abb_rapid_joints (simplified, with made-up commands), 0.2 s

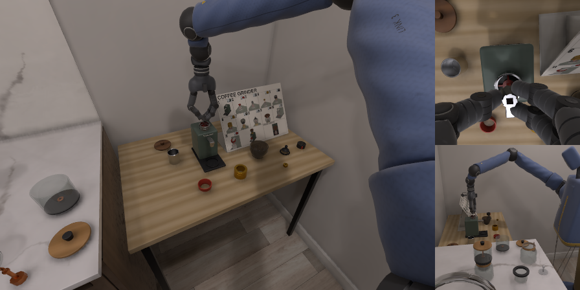R joints 124 25 -127 87 -70 32 -123, 869 -192 236, 0 0 -100, 0 -100 0, 10, tips 0 -18 176, 15 14 178, -15 15 178. Torso joints 564. Base. Head -17 37. Camera 140 -30 634, 76 -23 -61, -30 -96 0
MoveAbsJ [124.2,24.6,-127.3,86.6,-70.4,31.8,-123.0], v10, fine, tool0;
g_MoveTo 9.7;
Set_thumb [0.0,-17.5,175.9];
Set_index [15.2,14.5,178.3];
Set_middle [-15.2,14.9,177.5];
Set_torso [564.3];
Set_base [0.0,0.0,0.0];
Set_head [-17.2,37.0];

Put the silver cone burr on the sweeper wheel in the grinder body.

MoveAbsJ [123.5,24.8,-127.2,87.0,-69.9,30.9,-122.5], v60, fine, tool0;
g_MoveTo 0.0;
Set_thumb [0.0,-9.2,172.4];
Set_index [15.2,6.5,175.2];
Set_middle [-15.2,9.8,175.5];
Set_base [-0.1,0.2,0.0];
Set_head [-17.1,37.0];
